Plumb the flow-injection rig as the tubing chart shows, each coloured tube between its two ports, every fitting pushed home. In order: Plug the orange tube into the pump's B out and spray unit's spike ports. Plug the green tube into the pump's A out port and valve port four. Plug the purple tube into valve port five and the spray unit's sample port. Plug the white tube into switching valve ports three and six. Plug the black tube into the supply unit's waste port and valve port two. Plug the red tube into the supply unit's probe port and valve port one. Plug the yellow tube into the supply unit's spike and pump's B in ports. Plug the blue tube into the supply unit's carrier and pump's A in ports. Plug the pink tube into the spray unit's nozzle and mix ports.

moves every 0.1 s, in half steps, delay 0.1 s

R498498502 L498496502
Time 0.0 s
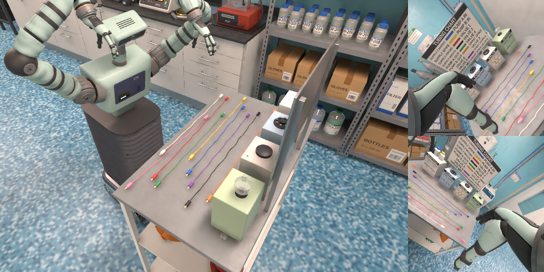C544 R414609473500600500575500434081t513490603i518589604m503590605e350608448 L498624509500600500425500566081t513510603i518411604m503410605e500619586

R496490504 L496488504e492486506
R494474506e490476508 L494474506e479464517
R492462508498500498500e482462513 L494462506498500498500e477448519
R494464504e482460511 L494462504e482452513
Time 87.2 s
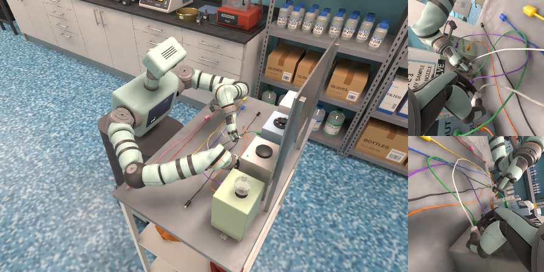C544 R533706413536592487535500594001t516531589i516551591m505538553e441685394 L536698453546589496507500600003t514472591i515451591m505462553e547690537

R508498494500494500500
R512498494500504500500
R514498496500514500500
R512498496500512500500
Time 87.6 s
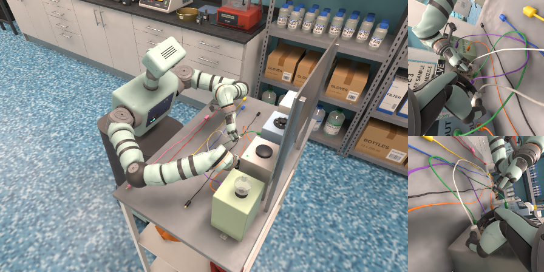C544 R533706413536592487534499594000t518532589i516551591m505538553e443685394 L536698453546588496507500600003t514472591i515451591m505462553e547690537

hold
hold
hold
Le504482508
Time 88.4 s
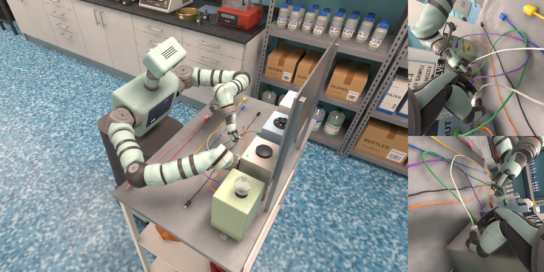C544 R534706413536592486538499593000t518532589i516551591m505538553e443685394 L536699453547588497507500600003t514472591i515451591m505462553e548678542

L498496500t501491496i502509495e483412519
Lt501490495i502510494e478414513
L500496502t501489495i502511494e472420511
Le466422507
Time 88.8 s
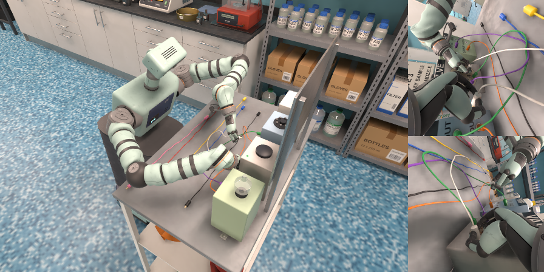C544 R534706413536592486538499593000t518532589i516551591m505538553e443685394 L536698453547588496507500600003t514472590i515452591m505462553e544658546

Le460424501
Lt502489495e456430495
Le470456495
Lt503490496i498509494
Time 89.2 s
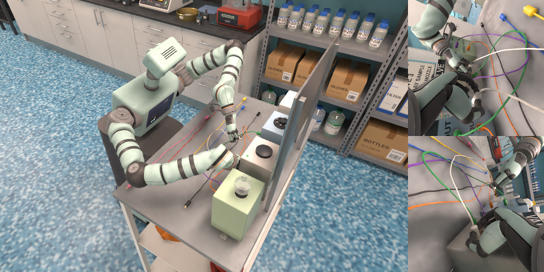C544 R534706413536592486538499593000t518532589i516551591m505538553e443685394 L536698453546588496507500600002t513472590i520453591m505462553e534639547

Lt503493497i497507495
Lt503496499i497505497
Li499505497
hold
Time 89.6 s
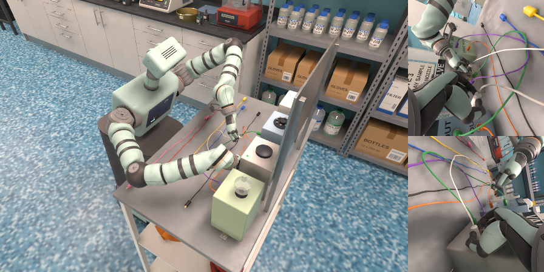C544 R534706413536592486538499593000t518532589i516551591m505538553e443685394 L536698453546589496507500600003t515473591i515452591m505462553e534639547

hold
R500498500
R500498502t499513493i502486493
R500498502t500503499i501496499
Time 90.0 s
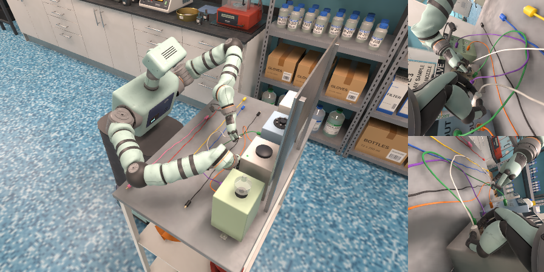C544 R534706413536592486538499593000t518532589i516551591m505538553e443685394 L536698453546589496507500600003t515473591i515452591m505462553e534639547

Rt500499500i500501500
Rt500499500
Rt500498500i500502500
Rt500498500i500502500
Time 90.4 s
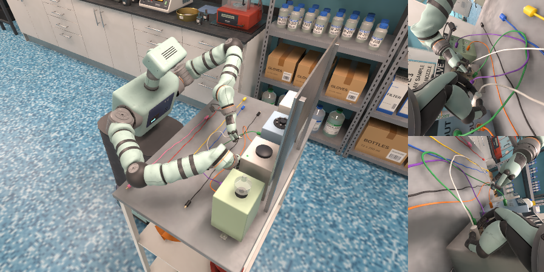C544 R535706413536592486538499593003t518530590i516553591m505538553e443684394 L536698453546589496507500600003t515473591i515452591m505462553e534639547

Rt500497500i500503500
Rt499497500
Ri499500500
Rt498497500m500499504
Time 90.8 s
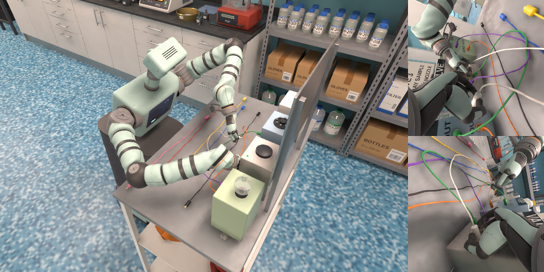C544 R535706413536592486538499593007t518527589i516555591m505538553e443685394 L536698453546589496507500600003t515473591i515452591m505462553e534639547

R496492504t497495501i499502500m500498506
R488480508m500498506 L498496498500504500500
R476466513t498497501m500500506 L496494494500508500500
R457452517m500500504 L494494490500510500500
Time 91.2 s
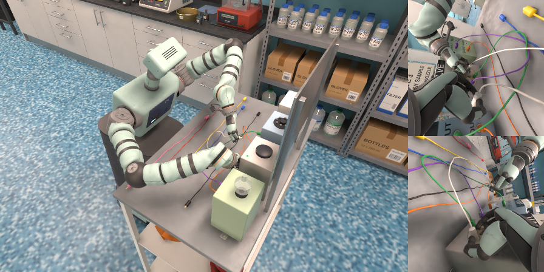C544 R533704414536592486538499593011t515523590i515557591m505536559e442684394 L536698452546589496510500600003t515473591i515452591m505462553e534639547

R440444514 L493492484500514500500
R428444508 L491490480498518500500t500494497
R424452496m500500501e440472486 L491490478498522500500
R431468468 L493490474500524500500
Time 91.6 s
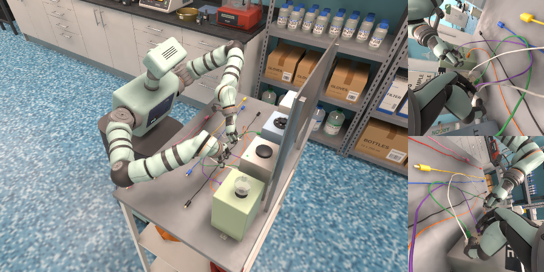C544 R517692415536592485538500592012t515522590i515557591m505536562e428676390 L534697447545589489524500597003t515473591i515452591m505462553e535642545

R438482442 L493490474500524500500
R442492424 L491490474500524500500t500493497i501506497
R447498414 L493490474498524500500t500491496i501507496
R451502416 L493492476498524500500t501490495i502508495
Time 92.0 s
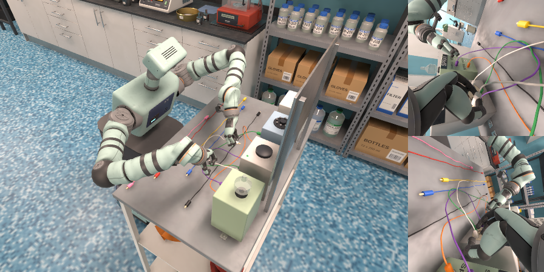C544 R505690399536592486538499593012t515522591i515557591m505536562e415676388 L533695440542589481541500591003t514473591i515452591m505462553e537646541

R460510425498504498500 L497492476500520500500t501489495i502509495
R478528441496512494500 L507496476500516500500t501488495i502510494
R493542458494516492500 L515502478498512500500
R505550468492518490500e476516499 L523506481498506500500
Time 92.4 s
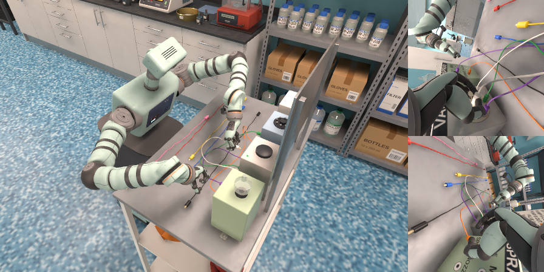C544 R499695386538591483543499590012t515522591i515557591m505536562e409677388 L533695435540589476552500585002t514472590i516452591m505462553e538650537

R509548474492518490500 L525506483
R507536482494514492500 L520504489
R502520488494510494500 L514504494500500500500
R500506496 L506498498t502491496i502509495
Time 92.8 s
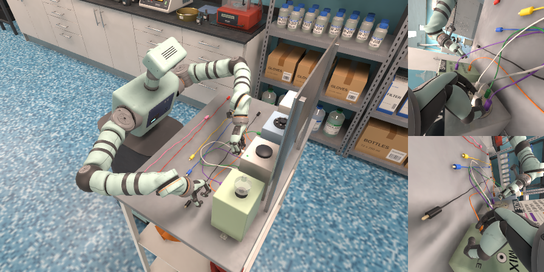C544 R501705380542587474553500585012t515522591i515557591m505536562e404680387 L538697431539589475554500584002t514472591i515452591m505462553e539655534

R500500502 Lt501495498i501506497
Li501505497
R500496504
hold
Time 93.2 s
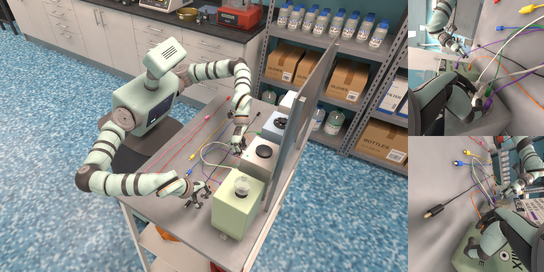C544 R501706379542587473554500584012t515522591i515557591m505536562e403681387 L539697430539589475554500584003t514472591i516452591m505462553e539656533

hold
R500496504 L498496504
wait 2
L502496502500502502500
L506494500
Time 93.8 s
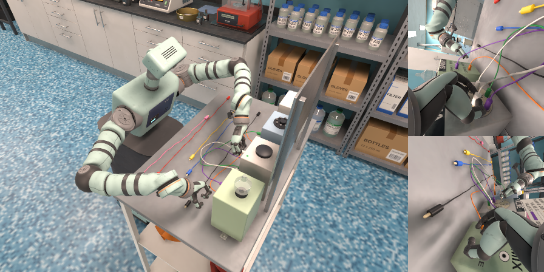C544 R502705379542587473554500584012t515522591i515557591m505536562e403681387 L539697430539589475554500584003t514472591i516451591m505462553e539655533

L506494500502502502500
L506494500502502502500
L506496498
L504496498
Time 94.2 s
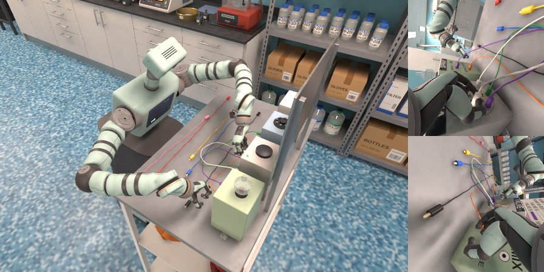C544 R502705379542587473554500584012t515522591i515557591m505536562e403681387 L540696430537590475555500583003t514472591i516451591m505462553e540657532

L506496500
L506496500
L504496500
hold
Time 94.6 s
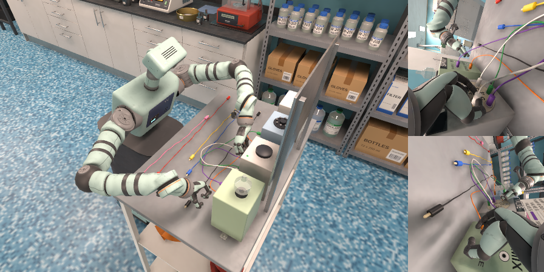C544 R501705379542587473554500584012t515522591i515557591m505536562e403681387 L541696429537590475555500583003t515472591i516451591m505462553e539658531

Lt501493497i501506497
Li501507496
R500496504 L502498502500502500500t501489495i501510494
L502500504498508496500t501483491i502515490m500500501
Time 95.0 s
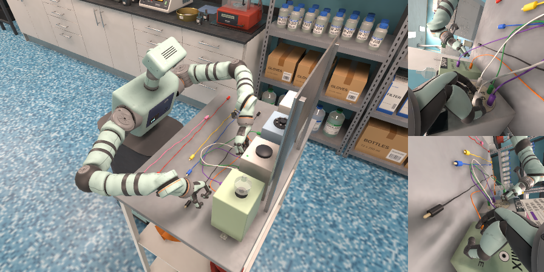C544 R501705379542587473554500584012t515522591i515557591m505536562e403681387 L541696429537590475555500583003t515472591i516451591m505462553e539658531

L502502504496514494500t502478487i504519486
L506500502496520496500
L510500502500522500500i504520485m500500499
L510500500500518500500
